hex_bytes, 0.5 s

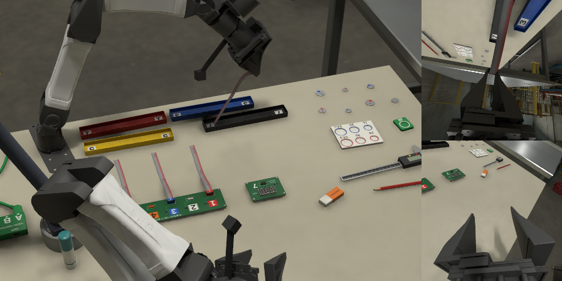R 88 1031 848, 61 42 67, 79 -43 -45, 75. L 92 994 1390, 64 75 18, -27 0 96, 16. Camera 1149, -1 66 75, 100 1 0

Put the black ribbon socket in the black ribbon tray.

80080080080080080000088A80FBE77F37E57F2EC6
